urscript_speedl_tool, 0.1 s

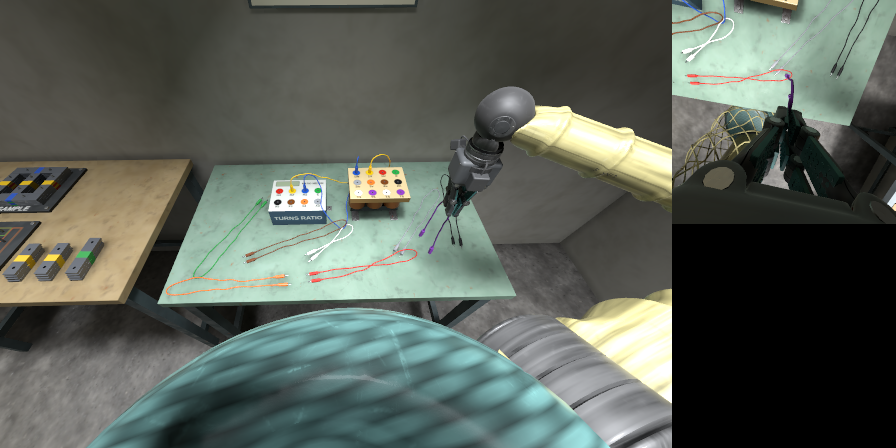R 286 458 405, -1 100 0, 100 1 -9, 3. Base. Head -16 53. Camera 810, 0 80 60, 100 0 0

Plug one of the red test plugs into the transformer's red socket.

speedl(in_tool([0.000, 0.000, 0.000, 0.00, 0.00, 0.00]), a=5)
rq_move(255)
set_base([0.000, 0.000, 0.00])
set_head([0.00, 0.00])
